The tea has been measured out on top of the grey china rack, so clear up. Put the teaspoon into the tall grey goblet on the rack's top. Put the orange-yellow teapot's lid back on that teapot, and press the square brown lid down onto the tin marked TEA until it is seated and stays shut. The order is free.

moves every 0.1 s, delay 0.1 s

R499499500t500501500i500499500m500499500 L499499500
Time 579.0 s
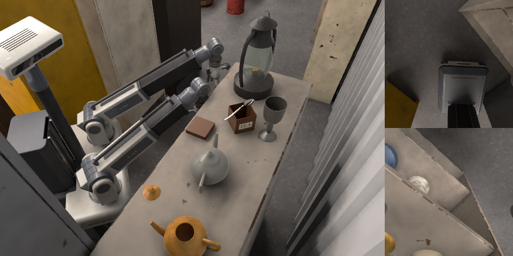C548 R508750473499600500472500596126t500425646i512574647m488574647e488699462 L525741535500600500529500404126t500575645i512426647m488426647e504689527

R495506500500500499500t500509500i500491500m500491500
R490517501499500498500t500512500i500488500m500488500
R484529500497500499500t500511499i500489499m500489499 L499498499
R480538498494499503500t500508499i500490499m500490499
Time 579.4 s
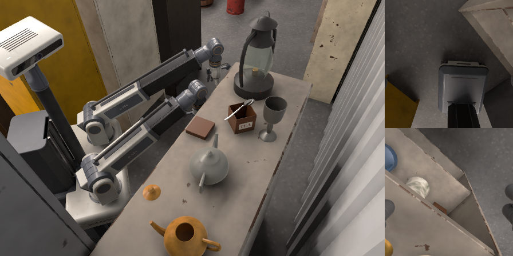C548 R504757473501600498472503596108t500437646i512562647m488562647e484705462 L526741535500600500529500404126t500575645i512426647m488426647e504689528

R479544495493499507500t500506500i500489500m500489500
R482548492494500510500t500506500i500488500m500488500
R484549489494501512500t500506500i500488500m500488500
R486549487495501512500t500507500i500488500m500488500
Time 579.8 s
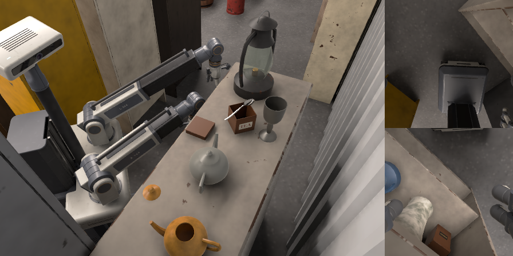C548 R496778470487598488471508595086t500445646i512548647m488548647e483723464 L526741535500600500529500404126t500575645i512426647m488426647e504689527

R486549487495501512500t500508500i500495500m500495500
R485549486495500512500t500509500i500495500m500495500
R485548486495500512500t500509500i500496500m500496500
R485546487495501511500t500509500i500496500m500496500
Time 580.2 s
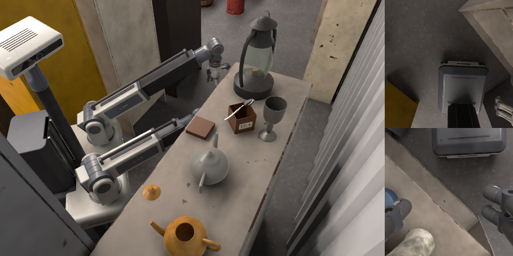C548 R490799464470593480470510595069t500455646i512540647m488540647e487743463 L526741535500600500529500404126t500575645i512426647m488426647e504689527

R487540489496501509500t500504500i500494500m500494500
R489531491497500507500t500502500i500499500m500499500
R493519494498500505500t500506499i500495499m500495499
Rt500502500i500501500m500501500
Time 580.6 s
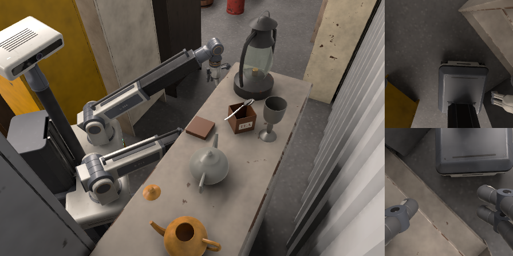C548 R485814460459588476469512594059t500460645i512536646m488536646e488757462 L526741535500600500529500404126t500575645i512426647m488426647e504689527

hold
R499498500
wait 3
R498498500
hold
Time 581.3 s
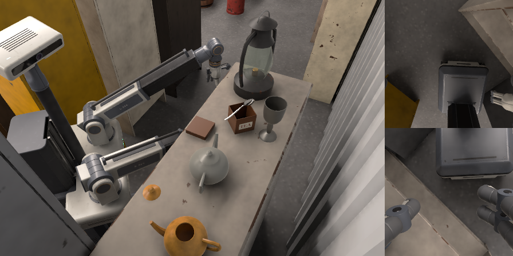C548 R485814460459588476470512594059t500461646i512537647m488537647e488757462 L526741535500600500529500404126t500575645i512426647m488426647e504689527

R499498499
hold
hold
R499498500
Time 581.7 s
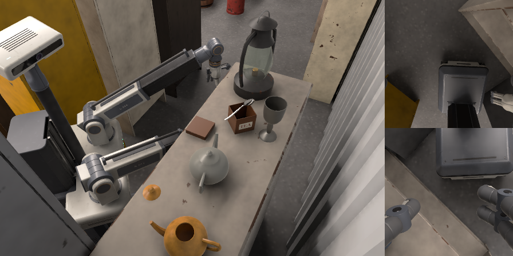C548 R485813460459588476470512594059t500461646i512537647m488537647e488757462 L526741535500600500529500404126t500575645i512426647m488426647e504689527

R499495500e500495500 L499494500e500496500
R499488500e500489500 L499488500e500489500
R499481500e500482500 L498481499e499482500
R499476500e500477499 L498476499e499477500
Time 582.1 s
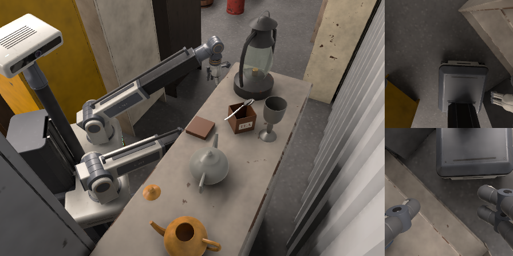C548 R485810460459588476470512594059t500461646i512537647m488537647e488754462 L526738535500600500529500404126t500575645i512426647m488426647e504687528

R499472500e500473499 L499471499e500473500
R499469499e500471499 L499468500e501471500
R499473499e500474499 L499472500e500474500
R500477500e500478499 L499477500e500479500
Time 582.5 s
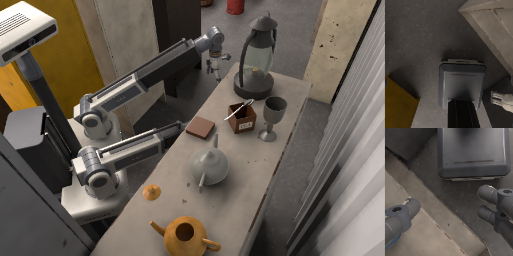C548 R485798460459588476470512594059t500461646i512537647m488537647e488743462 L526726535500600500529500404126t500575645i512426647m488426647e504676527

R500481500e500482500 L499481499e500482500
R499478500e500479500 L499478499e500479500
R499476500e499477499 L499476499e500477500
R499476500e500477499 L499475500e500477500
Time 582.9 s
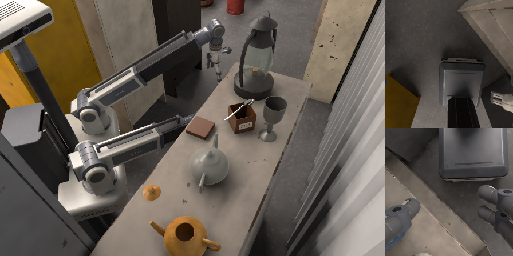C548 R485789460459588476470512594059t500461646i512537647m488537647e488734462 L526717535500600500529500404126t500575645i512426647m488426647e504667527

R499480499e500481499 L499480500e500481500
R499483499e500483499 L498483499e499484500
R499487500e500487499 L498487499e499488500
hold
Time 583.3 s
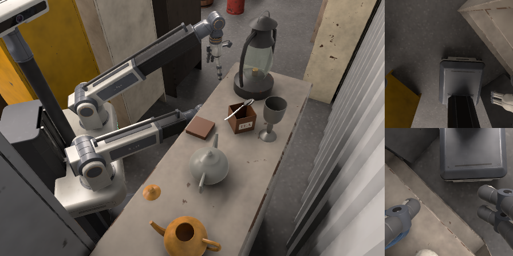C548 R485781460459588476470512594059t500461646i512537647m488537647e488726462 L525709535500600500529500404126t500575645i512426647m488426647e504658527

hold
hold
hold
R499498499
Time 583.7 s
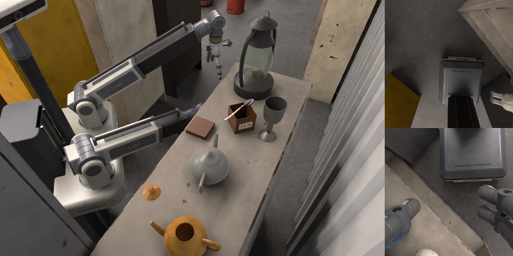C548 R485781460459588476470512595059t500461646i512537647m488537647e488724462 L525708535500600500529500404126t500575645i512426647m488426647e504657527

L499497498500501499500t500496500i500504500m500504500
L498494492501505497500t500488500i500512500m500512500
L496490485502510494500t500488500i500512500m500512500
L494486477502516491500t500490500i500511500m500511500
L493483471503520488500t500493500i500511500m500511500
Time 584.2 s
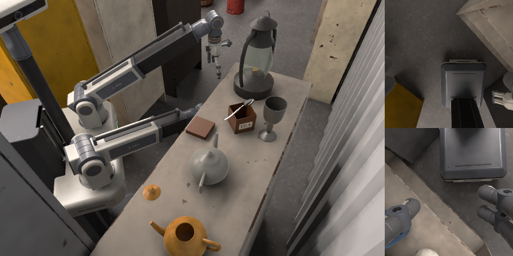C548 R485781460459588476470512594059t500461646i512537647m488537647e488724462 L525706531506600502518501402108t500563646i512438647m488438647e498654522

L492482468503521487500t500495500i500511500m500511500
L492481467504522487500t500495500i500511500m500511500
L492481467504522486500t500494500i500511500m500511500
L492481467504522486500t500492500i500511500m500511500
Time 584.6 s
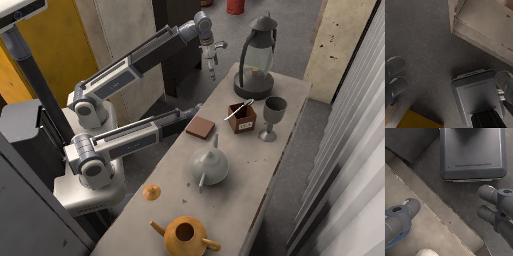C548 R485781460459588476470512594059t500461646i512537647m488537647e488724462 L523700519523597503491505401090t500557646i512450647m488450647e488652512

L492482467504522486500t500491500i500511500m500511500
L493483466504523487500t500491500i500512500m500512500
L493483466504522486500t500491500i500512500m500512500
L494484466504522486500t500492500i500505500m500505500
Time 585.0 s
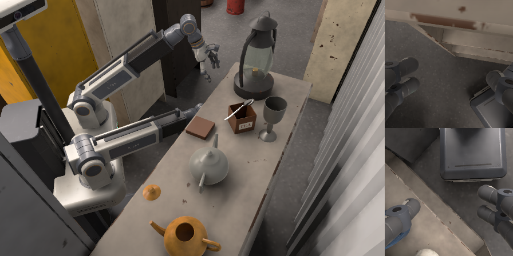C548 R485781460459588476470512594059t500461646i512537647m488537647e488724462 L521691503544590497457518411064t500546646i512465647m488465647e472650500

L494485466504522486500t500492500i500505500m500505500
L495486465504521486500t500489500
L495487465505521485500t500498499i500503499m500503499
L495488464505521485500t500489498i500510498m500510498
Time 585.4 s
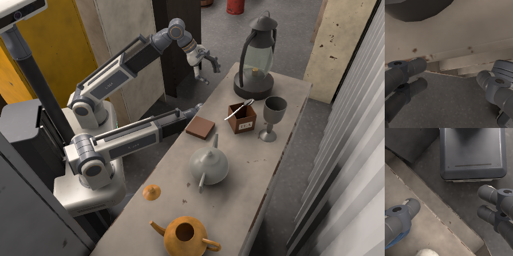C548 R485781460459588476470512594059t500461646i512537647m488537647e488724462 L520686490558581488439533428049t500536646i512470647m488470647e464651495

L496489464505521485500t500497500i500501500m500501500
L497490464505521484500t500489498i500506499m500506499
L497491463505521484500t500499501i500496501m500496501
L497492463506520484500
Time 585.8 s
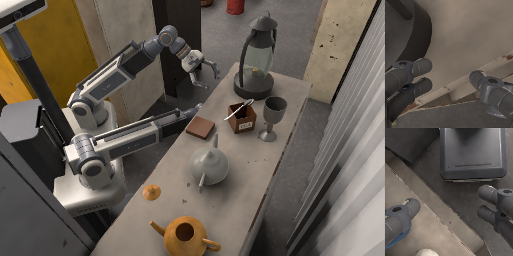C548 R485781460459588476470512594059t500461646i512537647m488537647e488724462 L519681472570566473430556456034t500527645i512476646m488476646e456655488

L498492463506520484500t500503501
L498493463506520484500t500501500
L498493463506520483500
L498493464506520483500
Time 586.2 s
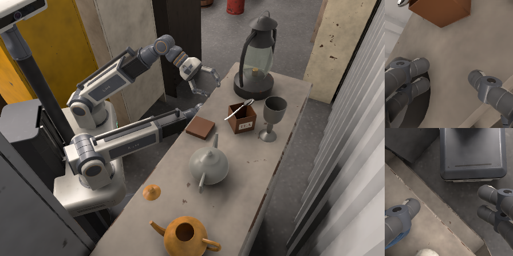C548 R485781460459588476470512594059t500461646i512537647m488537647e488724462 L519678455573553457436575483040t500529646i512472647m488472647e454660482

L499493465506520483500
L500493465506519483500
L500493466506519482500
L501494468506518482500
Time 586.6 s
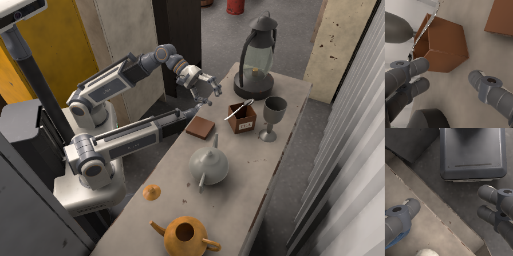C548 R485781460459588476470512594059t500461646i512537647m488537647e488724462 L520675440570540441455589507040t500529646i512472647m488472647e456664478

L504494470506517482500
L506496473505516482500
L507498479504513485500
L507500485504509489500
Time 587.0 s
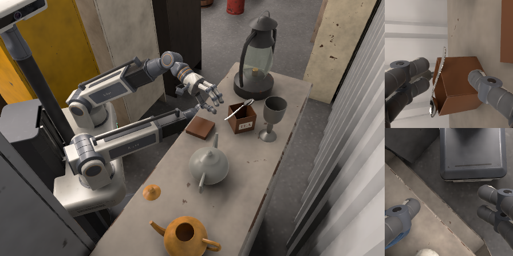C548 R485781460459588476470512594059t500461646i512537647m488537647e488724462 L522673427563528428483596523040t500529646i512472647m488472647e462667474

L503500492502505493500
hold
hold
hold
